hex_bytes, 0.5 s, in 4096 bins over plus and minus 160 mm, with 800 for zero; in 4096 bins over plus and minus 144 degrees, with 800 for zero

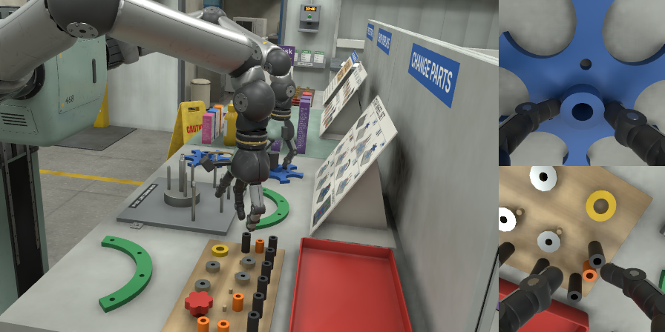R 17 400 817, 0 100 0, -38 0 92, 30, tips 0 -25 145, 23 102 129, 0 23 147, -23 102 129. L 111 466 1328, 0 100 0, 97 0 26, 33, tips 0 27 145, 23 -101 131, 0 -24 146, -23 -101 131. Base. Camera 495, 2 34 94, 100 -6 0

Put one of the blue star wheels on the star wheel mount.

7758C98FC800800800C29800800800800800800800800800800800800800800800800800800E028007A77E18008A48688008787D28008A4868800800800
